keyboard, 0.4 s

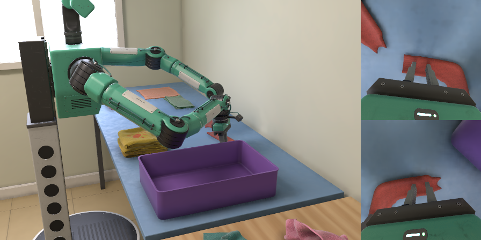R 189 711 1592, 12 99 -5, -40 0 -92, 24. L 180 708 1791, 11 99 7, 54 0 -84, 27. Base. Camera 740, -1 34 94, 100 2 0

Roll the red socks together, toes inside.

R> d1 f6 s1 L> f6 s1
